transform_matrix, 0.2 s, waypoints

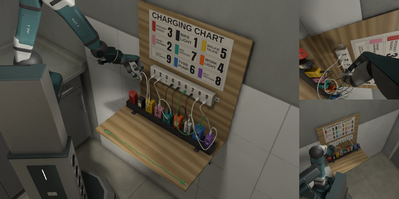R 136 -465 1128, -33 -47 -82, 68 -72 14, 2, tips 16 34 124, 16 57 126, 7 45 63. Base. Camera -980 -479 1989, 74 -2 -67, -3 -100 0
matrix: 0.654 0.683 -0.327 0.136 0.516 -0.718 -0.468 -0.465 -0.554 0.137 -0.821 1.128; gripper: 0.002; thumb: 0.016 0.034 0.124; index: 0.016 0.057 0.126; middle: 0.007 0.045 0.063
base: 0.000 0.000 0.000

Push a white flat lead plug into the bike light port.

matrix: 0.654 0.682 -0.326 0.136 0.516 -0.718 -0.468 -0.465 -0.553 0.138 -0.822 1.128; gripper: 0.000; thumb: 0.016 0.045 0.121; index: 0.018 0.046 0.122; middle: 0.007 0.045 0.062
base: 0.017 0.000 -0.028
